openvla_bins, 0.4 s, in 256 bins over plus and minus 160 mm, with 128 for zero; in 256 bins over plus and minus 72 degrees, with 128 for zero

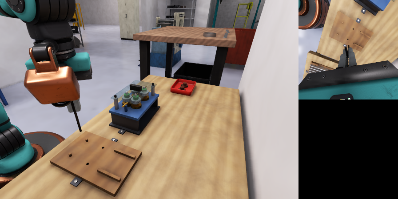R -183 16 379, 0 86 52, 96 -14 24, 4. Camera 412, 0 -87 -49

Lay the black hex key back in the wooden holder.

128 181 157 129 127 128 1
